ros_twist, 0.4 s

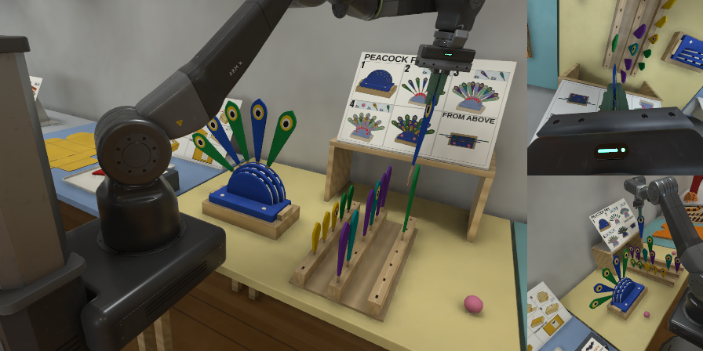R 614 -409 402, 0 7 -100, -38 93 6, 3. Base. Camera -319 -504 557, 79 47 -40, 53 -85 3

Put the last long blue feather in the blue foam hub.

twist: {linear: {x: -0.111, y: 0.131, z: 0.066}, angular: {x: 0.52, y: -0.20, z: 1.00}}
gripper: {position: 0.000}
cmd_vel: {linear: {x: 0.000, y: 0.000}, angular: {z: 0.000}}
